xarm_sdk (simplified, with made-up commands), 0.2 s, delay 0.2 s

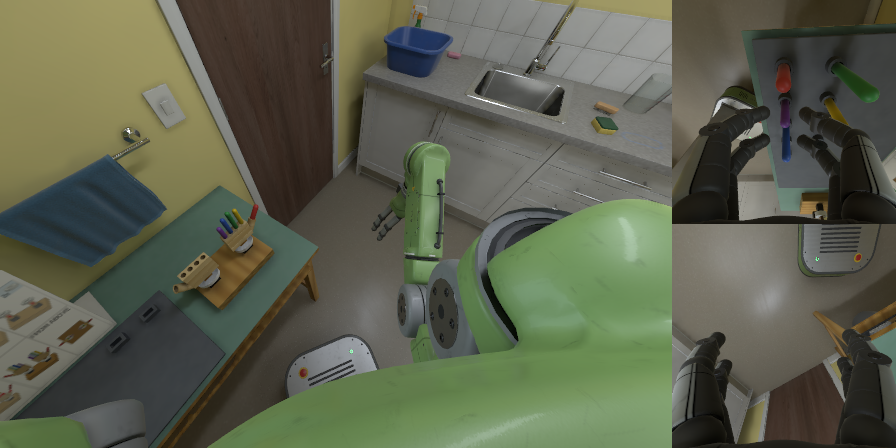R 380 -341 219, 0 0 -100, 0 100 0, 126, tips 18 -74 147, 18 74 147, -18 74 147, -18 -74 147. L 14 706 110, 13 -22 -97, 85 52 0, 32, tips 19 24 147, 18 -24 147, -18 -24 146, -18 24 146. Base. Camera 96 -23 804, 51 -20 -84, -36 -93 0
right.set_servo_cartesian([380.3, -341.3, 218.6, -180.0, -0.1, 180.0])
right.set_gripper_position(850)
right.move_thumb(18.4, -73.9, 146.7)
right.move_index(18.4, 73.7, 146.7)
right.move_middle(-18.4, 73.7, 146.7)
right.move_ring(-18.4, -73.7, 146.7)
left.set_servo_cartesian([14.4, 705.8, 110.4, -179.9, 15.0, 121.3])
left.set_gripper_position(213)
left.move_thumb(18.6, 23.9, 146.6)
left.move_index(18.4, -23.7, 146.8)
left.move_middle(-18.4, -24.5, 146.4)
left.move_ring(-18.4, 24.1, 146.2)
base.move(0.0, 0.0, 0.0)

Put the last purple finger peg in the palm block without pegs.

right.set_servo_cartesian([380.2, -341.2, 218.8, -180.0, -0.1, 180.0])
right.move_index(18.4, 73.6, 146.7)
right.move_middle(-18.4, 73.6, 146.7)
right.move_ring(-18.4, -73.6, 146.7)
left.set_servo_cartesian([15.4, 707.3, 90.6, -179.9, 15.0, 121.3])
left.set_gripper_position(216)
left.move_thumb(18.6, 24.0, 146.6)
left.move_index(18.4, -24.0, 146.9)
left.move_middle(-18.4, -25.3, 146.1)
left.move_ring(-18.4, 24.0, 146.2)
